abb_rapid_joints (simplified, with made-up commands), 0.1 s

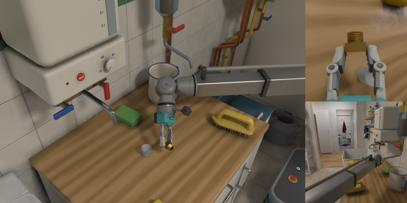R joints -46 230 224 52 -86 -134, 599 787 923, -52 59 -62, 21 79 58, 26. Torso joints 544. Camera 246 1290 1613, 49 -59 -64, -76 -65 1
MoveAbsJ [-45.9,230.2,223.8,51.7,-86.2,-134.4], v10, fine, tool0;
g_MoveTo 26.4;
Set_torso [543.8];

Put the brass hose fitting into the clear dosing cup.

MoveAbsJ [-46.1,215.3,208.9,51.9,-75.9,-144.8], v600, fine, tool0;
g_MoveTo 16.7;
